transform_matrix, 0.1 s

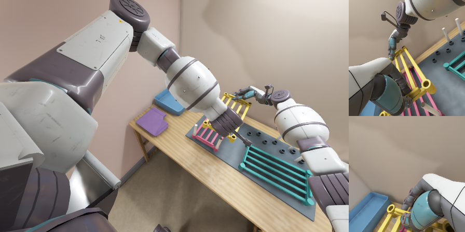R 916 95 194, -24 77 -59, 97 23 -8, 4, tips 22 45 153, 31 70 154, 6 70 154. L 606 63 202, 10 13 -99, -99 4 -9, 3, tips 21 -47 152, 29 -70 154, 6 -70 154. Base. Camera 144 43 759, 54 38 -75, 58 -82 0
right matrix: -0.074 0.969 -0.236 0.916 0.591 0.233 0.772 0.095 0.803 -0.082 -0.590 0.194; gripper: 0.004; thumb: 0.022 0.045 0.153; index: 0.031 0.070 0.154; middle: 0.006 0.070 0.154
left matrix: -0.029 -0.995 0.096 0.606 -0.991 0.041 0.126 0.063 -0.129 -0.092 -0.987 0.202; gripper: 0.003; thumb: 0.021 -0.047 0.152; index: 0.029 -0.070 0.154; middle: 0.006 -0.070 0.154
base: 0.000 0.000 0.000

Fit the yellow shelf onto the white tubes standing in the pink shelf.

right matrix: -0.064 0.973 -0.222 0.911 0.592 0.216 0.776 0.125 0.803 -0.082 -0.590 0.190; gripper: 0.000; thumb: 0.025 0.074 0.141; index: 0.029 0.053 0.147; middle: 0.007 0.060 0.150
left matrix: -0.046 -0.994 0.099 0.598 -0.991 0.058 0.124 0.097 -0.129 -0.092 -0.987 0.198; gripper: 0.000; thumb: 0.024 -0.072 0.142; index: 0.029 -0.053 0.147; middle: 0.007 -0.062 0.150
